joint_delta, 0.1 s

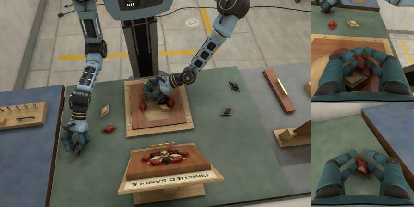R joints 8 3 16 91 -14 -46 106, 593 -424 855, 73 -38 -57, -46 -89 1, 23, tips 19 -20 131, 19 20 131, -19 20 131, -19 -20 131. L joints 93 18 -141 90 35 31 134, 407 -59 873, -13 -86 -49, -99 11 7, 0, tips 19 10 128, 19 -6 127, -19 -18 131, -19 17 131. Torso joints 736. Base. Camera 910 -106 1653, -48 8 -87, 23 97 -4

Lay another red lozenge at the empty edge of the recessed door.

R499500500498500503500491t500504500i500495500m500495500r500505500 L495507510501476493517501t500500500i500500501m500514495r500486494 B500500500
